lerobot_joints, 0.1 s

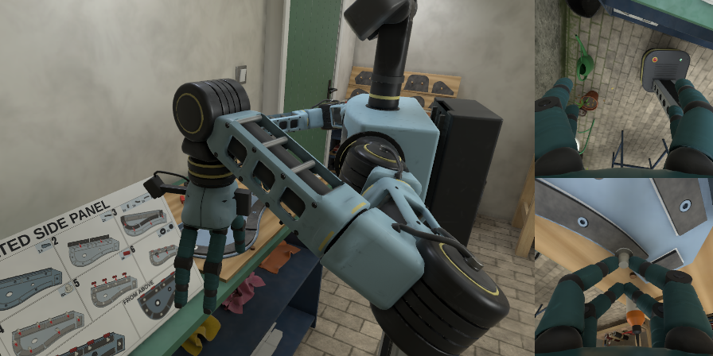R joints 50 70 -61 112 -105 101 -87, 378 -348 907, -20 -16 -97, 60 -80 1, 8, tips 19 -12 131, 19 12 130, -19 5 131, -19 -6 131. L joints 104 107 -73 130 -73 115 -63, 272 410 1123, 0 0 -100, 0 -100 0, 112, tips 19 66 131, 19 -66 131, -19 -66 131, -19 66 131. Torso joints 724. Base. Camera 118 825 1444, 19 -90 -38, -97 -22 5
{"right_j1.pos": 50.1, "right_j2.pos": 70.0, "right_j3.pos": -61.4, "right_j4.pos": 112.3, "right_j5.pos": -105.2, "right_j6.pos": 100.7, "right_j7.pos": -87.1, "right_grip.pos": 7, "right_thumb_x.pos": 18.6, "right_thumb_y.pos": -12.0, "right_thumb_z.pos": 130.7, "right_index_x.pos": 18.6, "right_index_y.pos": 11.9, "right_index_z.pos": 130.4, "right_middle_x.pos": -18.6, "right_middle_y.pos": 5.4, "right_middle_z.pos": 131.2, "right_ring_x.pos": -18.6, "right_ring_y.pos": -6.0, "right_ring_z.pos": 131.1, "left_j1.pos": 104.0, "left_j2.pos": 107.0, "left_j3.pos": -73.5, "left_j4.pos": 130.3, "left_j5.pos": -72.9, "left_j6.pos": 115.2, "left_j7.pos": -63.5, "left_grip.pos": 100, "left_thumb_x.pos": 18.6, "left_thumb_y.pos": 66.1, "left_thumb_z.pos": 131.0, "left_index_x.pos": 18.6, "left_index_y.pos": -66.1, "left_index_z.pos": 131.1, "left_middle_x.pos": -18.6, "left_middle_y.pos": -66.1, "left_middle_z.pos": 131.1, "left_ring_x.pos": -18.6, "left_ring_y.pos": 66.1, "left_ring_z.pos": 131.0, "t1.pos": 724.4, "forward.pos": 0.0, "left.pos": 0.0, "turn_left.pos": 0.0}

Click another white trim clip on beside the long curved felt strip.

{"right_j1.pos": 50.6, "right_j2.pos": 63.1, "right_j3.pos": -63.3, "right_j4.pos": 116.0, "right_j5.pos": -107.9, "right_j6.pos": 103.8, "right_j7.pos": -84.4, "right_grip.pos": 0, "right_thumb_x.pos": 18.6, "right_thumb_y.pos": -5.6, "right_thumb_z.pos": 127.8, "right_index_x.pos": 18.6, "right_index_y.pos": 2.4, "right_index_z.pos": 126.4, "right_middle_x.pos": -18.6, "right_middle_y.pos": -6.0, "right_middle_z.pos": 125.2, "right_ring_x.pos": -18.6, "right_ring_y.pos": 5.4, "right_ring_z.pos": 125.1, "left_j1.pos": 104.0, "left_j2.pos": 107.0, "left_j3.pos": -73.5, "left_j4.pos": 130.3, "left_j5.pos": -72.8, "left_j6.pos": 115.2, "left_j7.pos": -63.4, "left_grip.pos": 100, "left_thumb_x.pos": 18.6, "left_thumb_y.pos": 66.1, "left_thumb_z.pos": 131.0, "left_index_x.pos": 18.6, "left_index_y.pos": -66.1, "left_index_z.pos": 131.1, "left_middle_x.pos": -18.6, "left_middle_y.pos": -66.1, "left_middle_z.pos": 131.1, "left_ring_x.pos": -18.6, "left_ring_y.pos": 66.1, "left_ring_z.pos": 131.0, "t1.pos": 724.4, "forward.pos": 0.0, "left.pos": 0.1, "turn_left.pos": 0.0}
